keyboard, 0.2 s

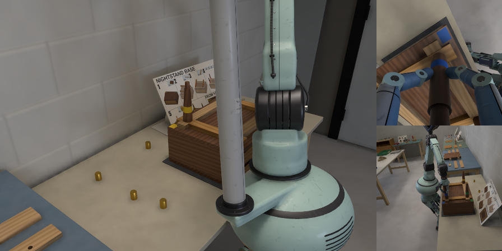R 330 484 1214, 1 100 0, -16 0 -99, 23, tips 0 -19 145, 17 9 146, -17 10 145. Base. Camera 752, -1 47 88, 100 1 0

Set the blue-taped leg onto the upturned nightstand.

> q1 x23 thumb 0 -23 19 index 26 16 28 middle -25 18 28
